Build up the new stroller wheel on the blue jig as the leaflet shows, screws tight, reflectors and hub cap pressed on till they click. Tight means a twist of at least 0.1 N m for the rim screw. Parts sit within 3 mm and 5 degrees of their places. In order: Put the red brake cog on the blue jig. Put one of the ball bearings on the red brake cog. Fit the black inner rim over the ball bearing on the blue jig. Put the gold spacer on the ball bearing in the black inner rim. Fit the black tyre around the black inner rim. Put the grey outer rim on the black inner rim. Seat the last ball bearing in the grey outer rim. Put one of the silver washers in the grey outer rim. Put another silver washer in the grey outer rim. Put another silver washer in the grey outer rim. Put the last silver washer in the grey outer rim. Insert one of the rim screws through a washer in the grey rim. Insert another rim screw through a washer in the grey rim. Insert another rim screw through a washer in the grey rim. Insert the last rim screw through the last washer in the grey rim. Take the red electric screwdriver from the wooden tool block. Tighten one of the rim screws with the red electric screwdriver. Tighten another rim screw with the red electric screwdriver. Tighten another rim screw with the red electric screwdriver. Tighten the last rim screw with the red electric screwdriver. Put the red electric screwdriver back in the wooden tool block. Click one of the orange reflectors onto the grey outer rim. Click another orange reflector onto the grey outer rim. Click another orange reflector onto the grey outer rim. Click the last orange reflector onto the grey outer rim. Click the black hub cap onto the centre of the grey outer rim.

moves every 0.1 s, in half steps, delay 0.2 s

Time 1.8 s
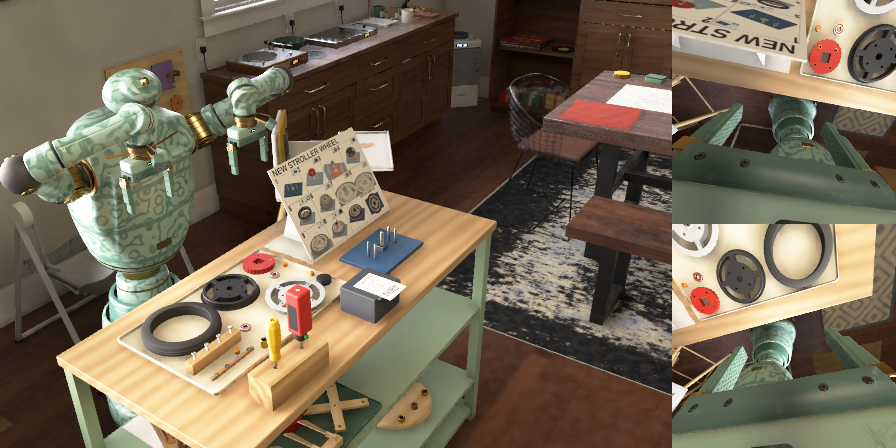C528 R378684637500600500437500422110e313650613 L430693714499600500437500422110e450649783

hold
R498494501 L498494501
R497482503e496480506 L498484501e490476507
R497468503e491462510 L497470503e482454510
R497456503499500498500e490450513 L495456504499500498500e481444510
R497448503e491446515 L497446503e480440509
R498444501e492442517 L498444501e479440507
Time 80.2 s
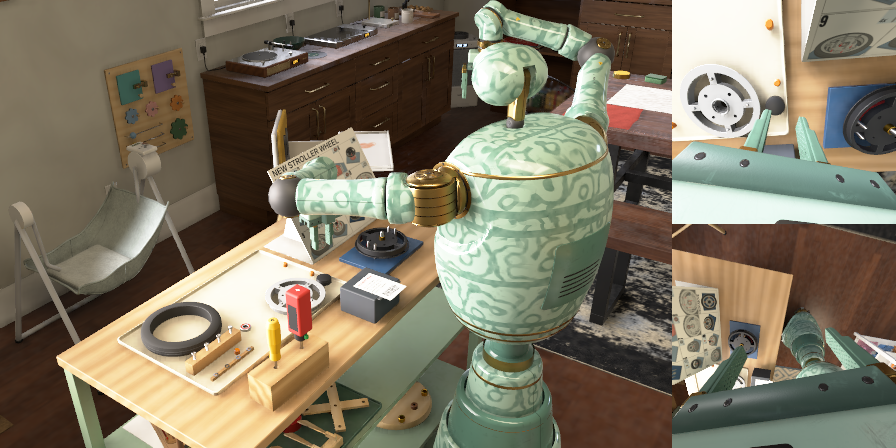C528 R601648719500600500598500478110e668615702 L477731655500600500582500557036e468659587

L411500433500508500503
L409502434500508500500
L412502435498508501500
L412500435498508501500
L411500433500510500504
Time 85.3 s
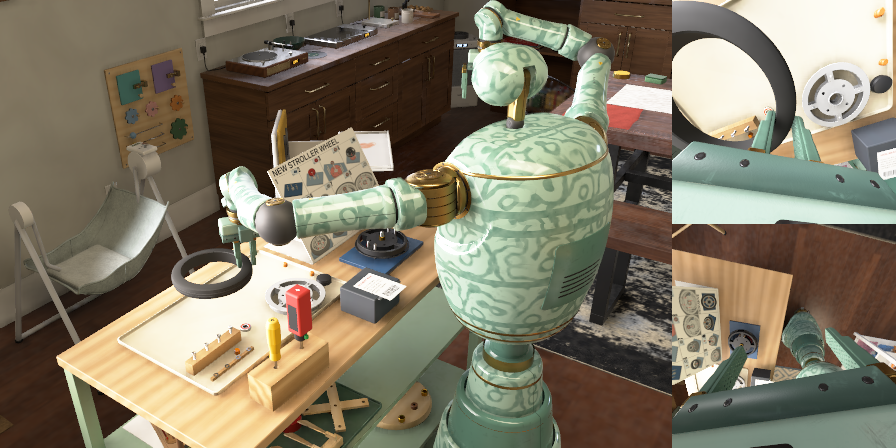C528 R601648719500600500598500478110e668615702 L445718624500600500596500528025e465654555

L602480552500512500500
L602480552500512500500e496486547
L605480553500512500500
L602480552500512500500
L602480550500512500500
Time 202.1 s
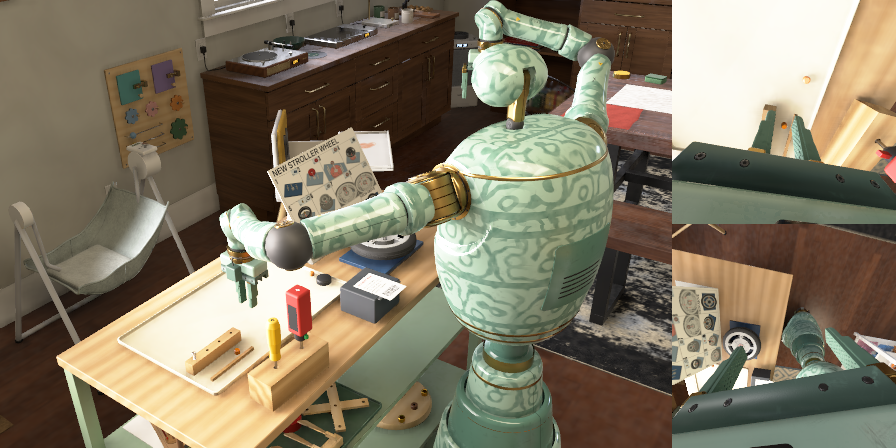C528 R601648719500600500598500478110e668615702 L433731589500600500579500439025e473655531

L424502424
L425510425
L433524433
L452538453498500501500
L475544478
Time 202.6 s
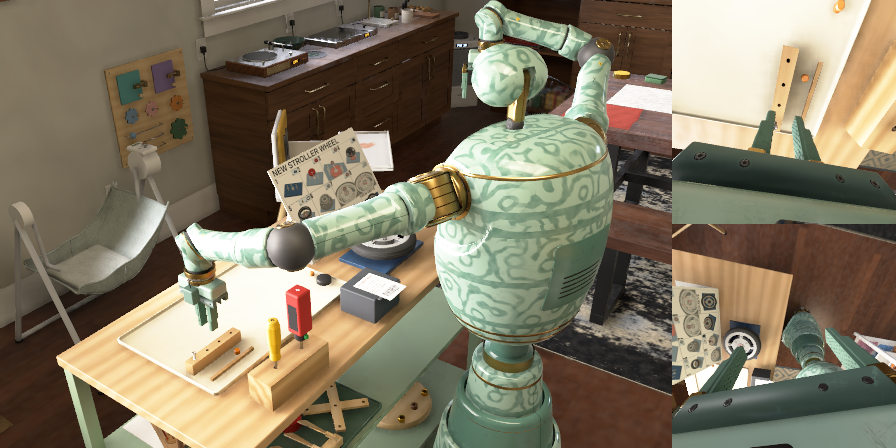C528 R601648719500600500598500478110e668615702 L413734568501600501579500439025e472657533

L491532493
L499512498
hold
hold
hold
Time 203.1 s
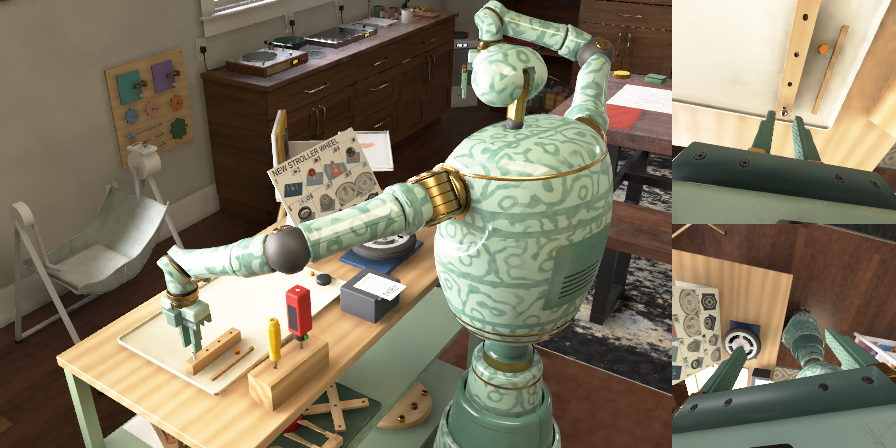C528 R601648719500600500598500478110e668615702 L410740565500600500579500439025e471660536

hold
L501500502
hold
L501500502
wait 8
L501498497
hold
hold
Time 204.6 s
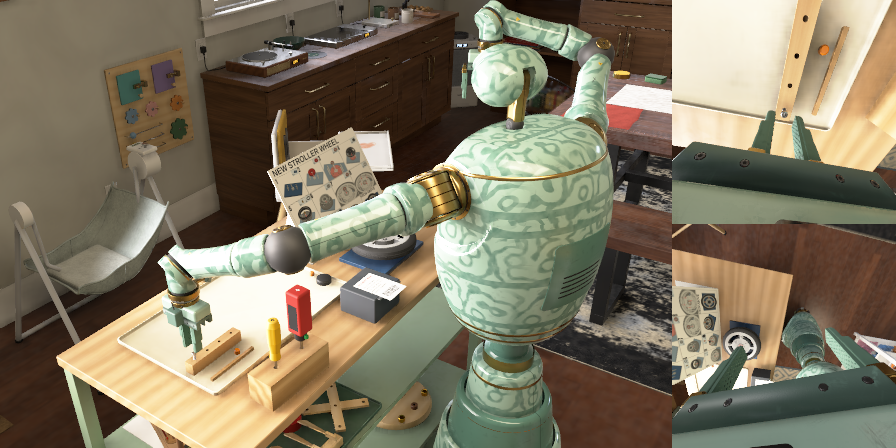C528 R601648719500600500598500478110e668615702 L410741565500600500579500439025e471660536

hold
L502518499
L501534497
L499528498
L499508498
hold
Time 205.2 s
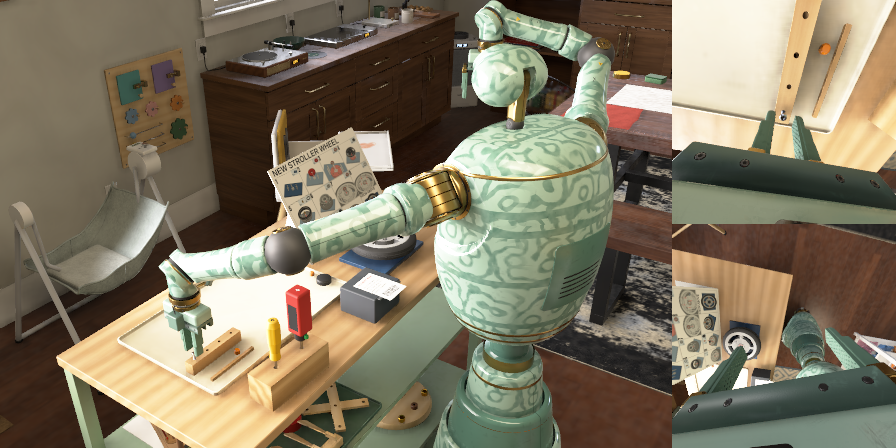C528 R601648719500600500598500478110e668615702 L410745565500600500579500439025e471662538

L502498499501500502475
hold
hold
hold
hold
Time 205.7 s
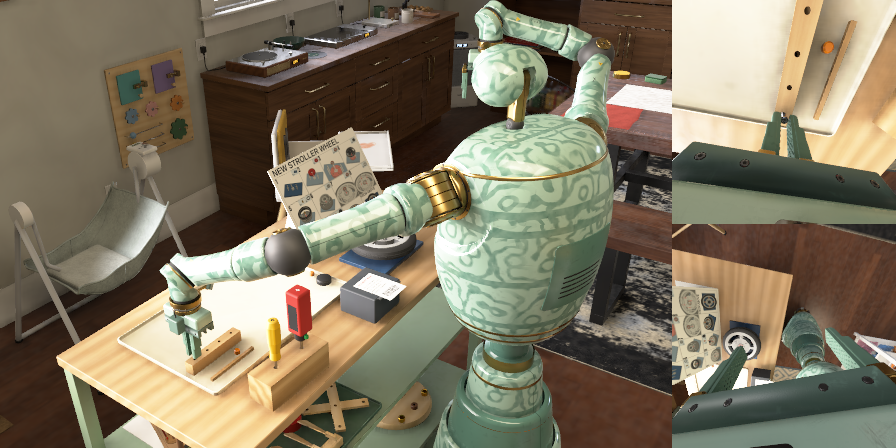C528 R601648719500600500598500478110e668615702 L410746565500600500579500439010e471662537

hold
L500476500
L498454501
L500440500
L503434503
L509418511
L523412523499500498500
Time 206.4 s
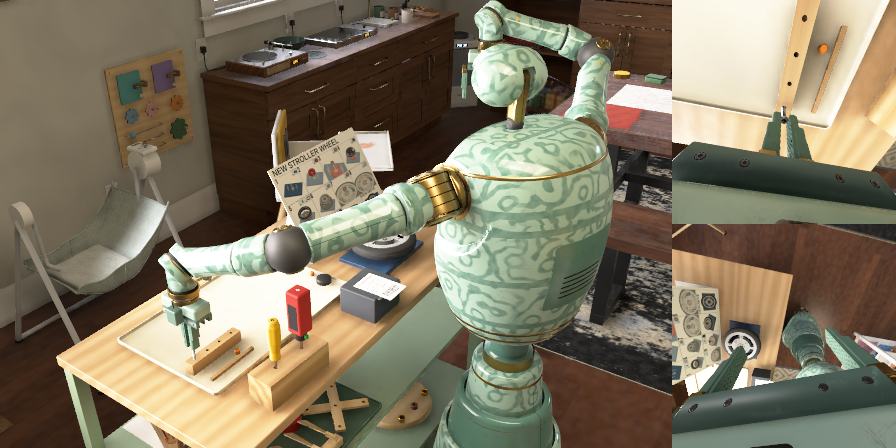C528 R601648719500600500598500478110e668615702 L410736565499600500579501439010e472657533

L546432546
L567464567
L577488578
L580500581
L583504582
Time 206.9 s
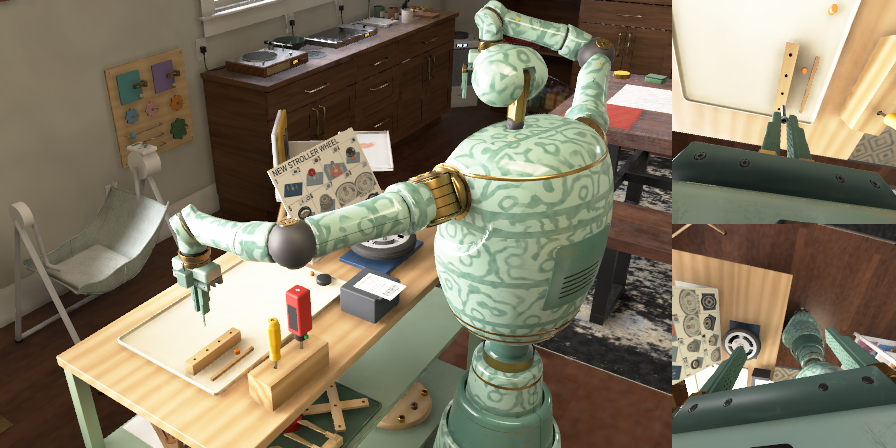C528 R601648719500600500598500478110e668615702 L421719577499600500579501439010e474653529

L583506582
L583506582
L581506583e483510536
L581504583e482512545
L581502583
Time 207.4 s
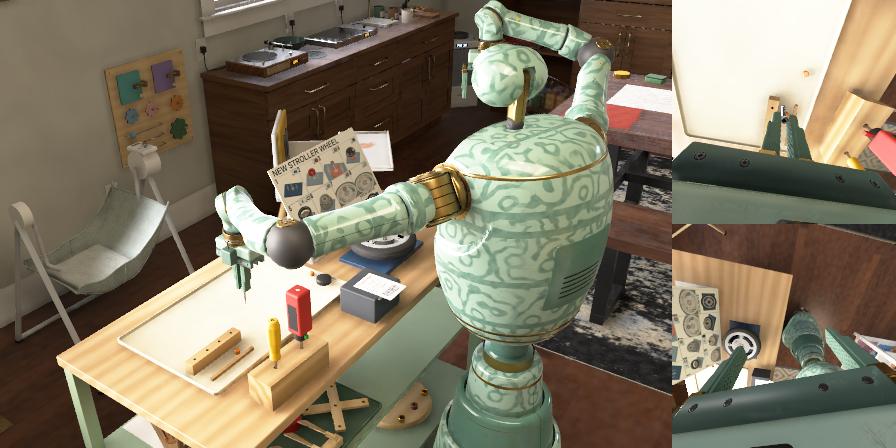C528 R601648719500600500598500478110e668615702 L444721601500600500579500439010e472655534

L582506580
L580504581
L583504582
L582504580
L580502581
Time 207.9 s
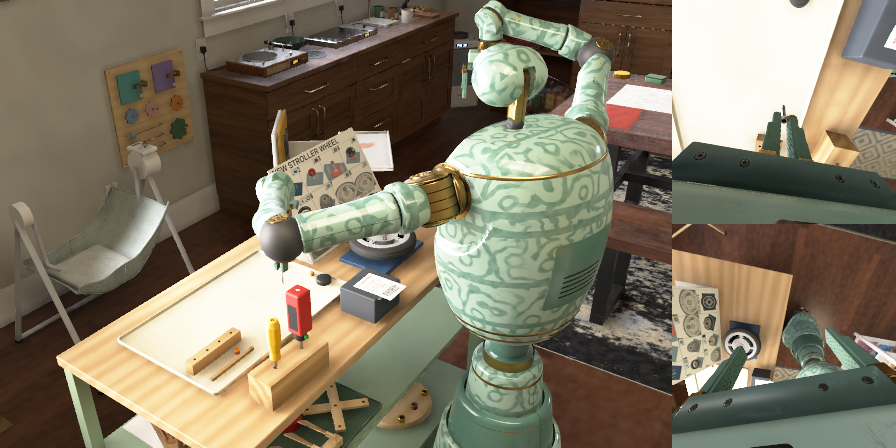C528 R601648719500600500598500478110e668615702 L463721621500600500579500439010e467661551

L581502583
L579504579
L579502579503500501500
L579502579
L582502580
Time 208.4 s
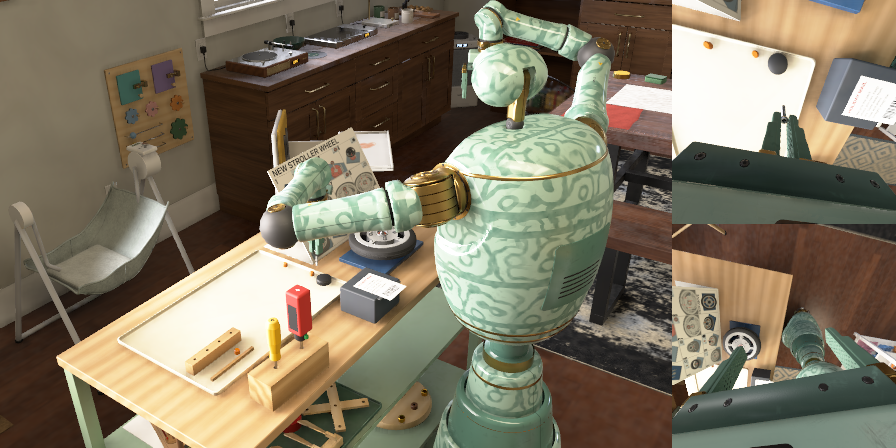C528 R601648719500600500598500478110e668615702 L487723645500600500579500439010e466666576

L582504580
L583502582
L580502581
L579504579
L579504579
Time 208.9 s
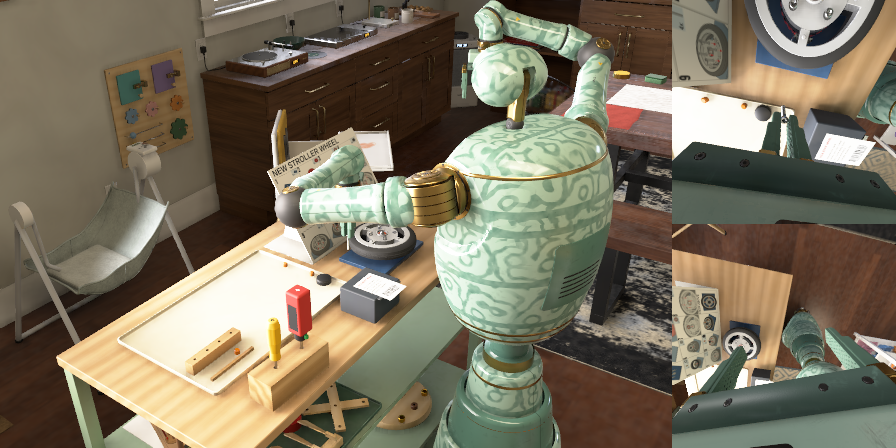C528 R601648719500600500598500478110e668615702 L506724665500600499579500439010e475667603

L580502581
L580502581
L577502578
L565502566
L549502549
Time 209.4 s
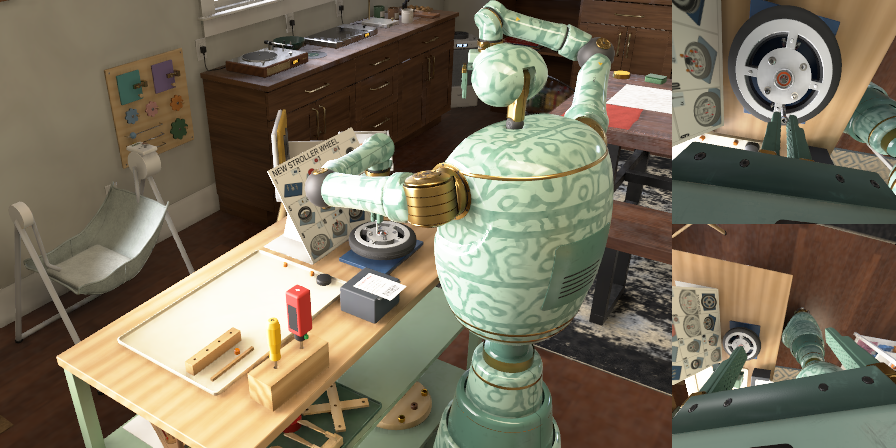C528 R601648719500600500598500478110e668615702 L527725687500600499579499439010e494667626

L527500528
hold
hold
hold
hold
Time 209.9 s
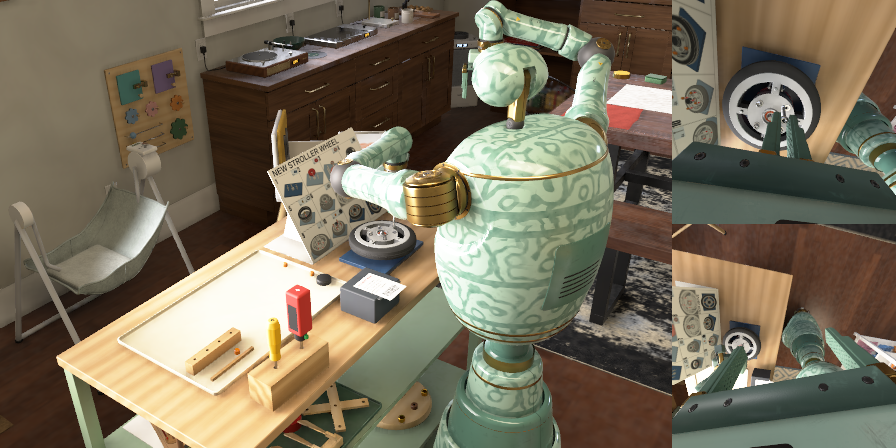C528 R601648719500600500598500478110e668615702 L536725696500600500579500439010e502667632

hold
hold
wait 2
L501500497
L502504495
L503508492
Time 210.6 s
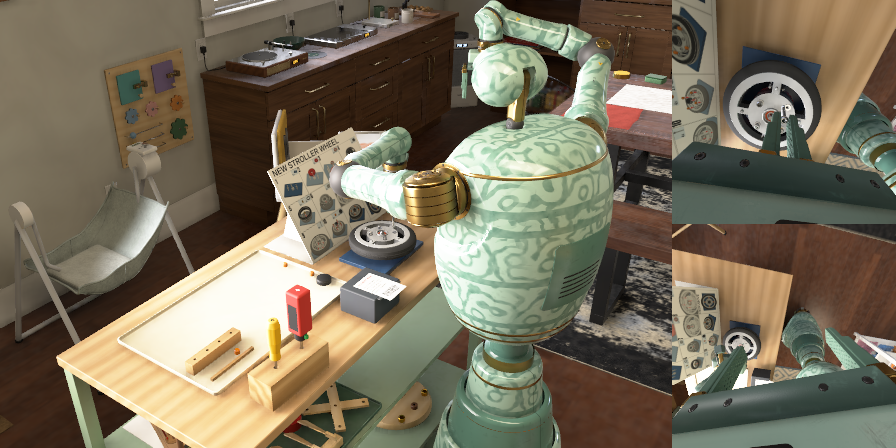C528 R601648719500600500598500478110e668615702 L536725695500600500579500439010e502668631

L502508490
L502508490
L503508492
L501508493
L500508496
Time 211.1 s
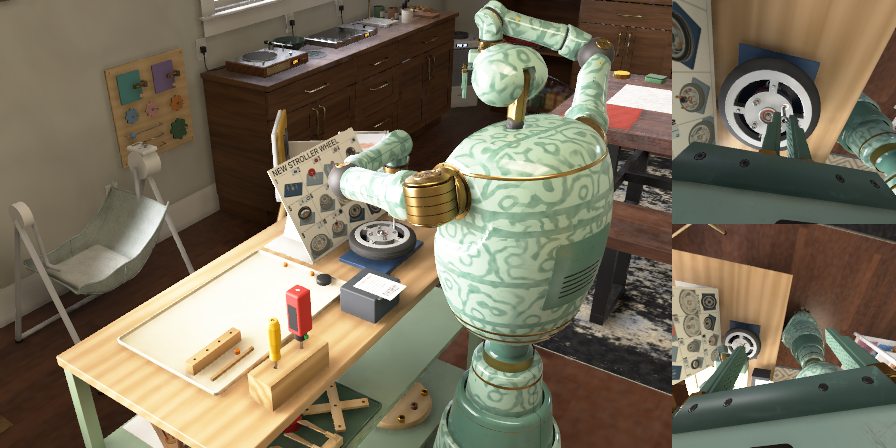C528 R601648719500600500598500478110e668615702 L537727694500600500579500439010e501669630

L501510497
L502510499
L500510500
L502500499
hold
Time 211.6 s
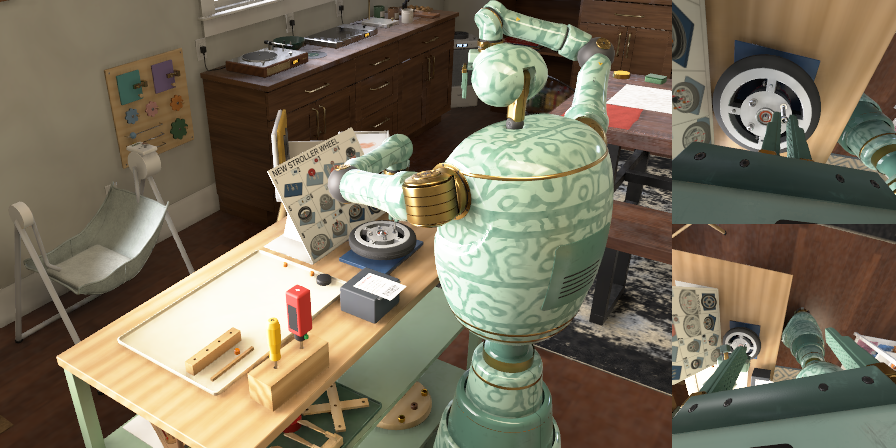C528 R601648719500600500598500478110e668615702 L537729693500600500579500439010e501670630

hold
hold
hold
hold
hold
hold
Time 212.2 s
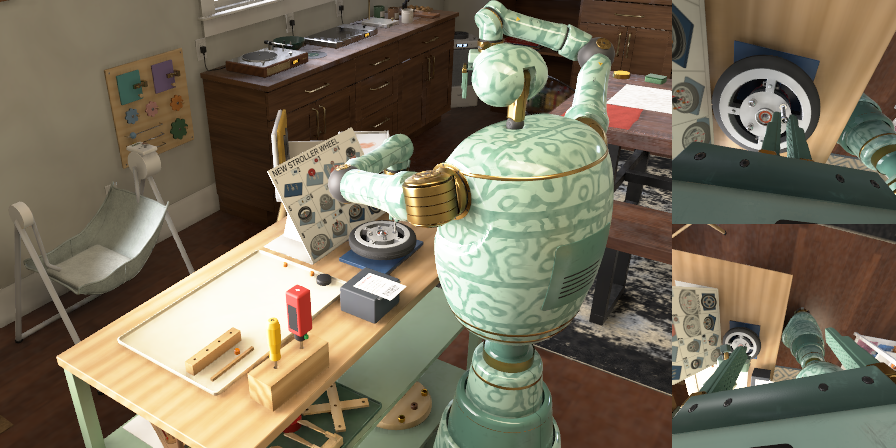C528 R601648719500600500598500478110e668615702 L537729693500600500579500439010e501670630

L499498498
hold
L498498501
L496498502
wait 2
L499500498
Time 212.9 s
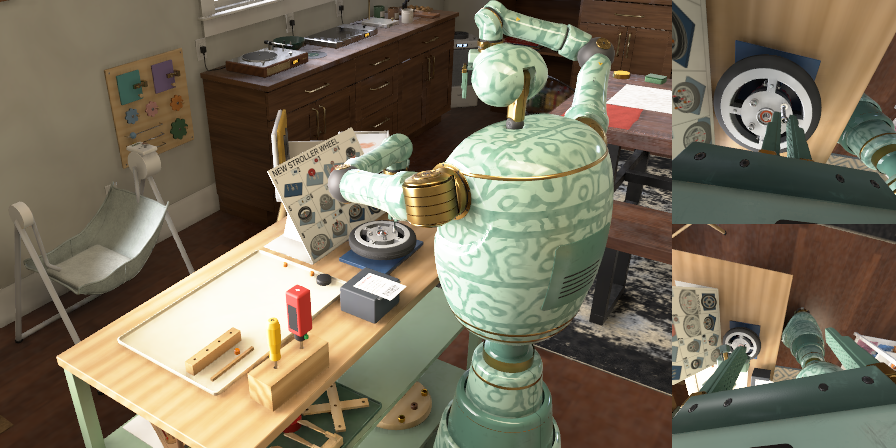C528 R601648719500600500598500478110e668615702 L536729693500600500579500439010e500670630

L499504498
L499510498
L502512499
L502510499
L502510499
L500510500
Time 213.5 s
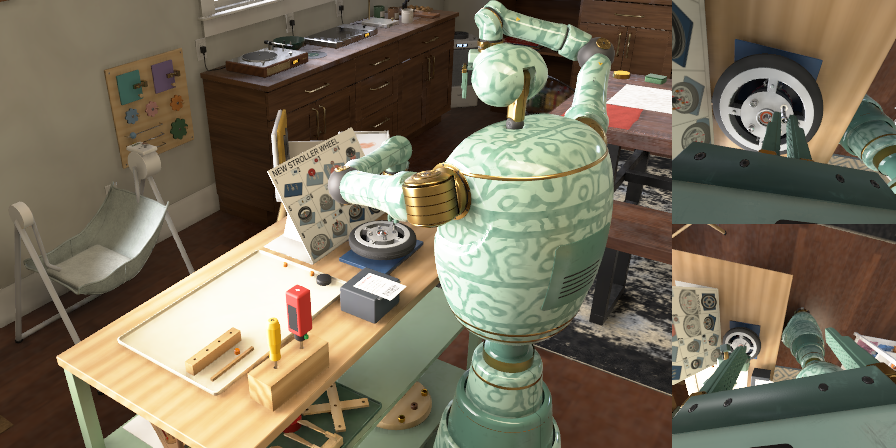C528 R601648719500600500598500478110e668615702 L536731693500600500579500439010e501671630

L500510500
L499510498
L501510497
L501510497
L500510500
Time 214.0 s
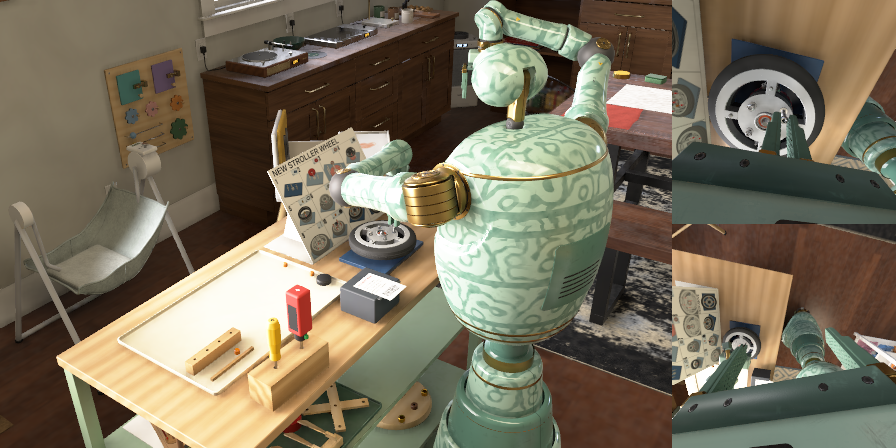C528 R601648719500600500598500478110e668615702 L536734693500600500579500439010e501673630

L500510500
L500510500
L499510498
L499510498
L502510499
